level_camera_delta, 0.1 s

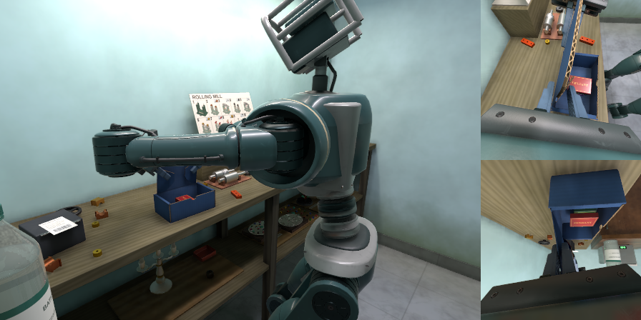R -183 313 985, -64 63 -44, 68 20 -71, 6. L -269 305 898, 41 70 59, 68 21 -71, 26. Base. Camera 449, 0 27 96, 100 0 0

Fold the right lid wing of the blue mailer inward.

R500501500500500500494 L501500497500500500509 B500500500
